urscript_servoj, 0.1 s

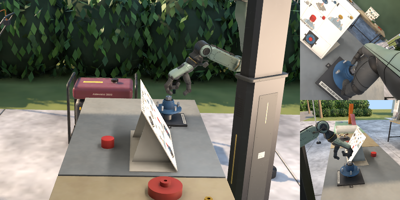R joints -85 -22 136 -10 -78 15, 124 329 156, 0 0 -100, 36 93 0, 35, tips 20 18 138, 21 92 136, 8 53 89, -13 48 79. Torso joints 808. Base. Camera -1548 1551 816, 80 -51 -32, -53 -85 3
servoj([-1.4901, -0.3888, 2.3768, -0.1783, -1.3650, 0.2682])
rq_move(177)
set_thumb([0.020, 0.018, 0.138])
set_index([0.021, 0.092, 0.136])
set_middle([0.008, 0.053, 0.089])
set_ring([-0.013, 0.048, 0.079])
set_torso([0.808])
set_base([0.000, 0.000, 0.0000])

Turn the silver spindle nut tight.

servoj([-1.3863, -0.3767, 2.3683, -0.0357, -1.3464, 0.0497])
rq_move(192)
set_thumb([0.022, 0.024, 0.129])
set_index([0.022, 0.088, 0.131])
set_middle([0.008, 0.053, 0.090])
set_base([0.000, 0.000, 0.0001])
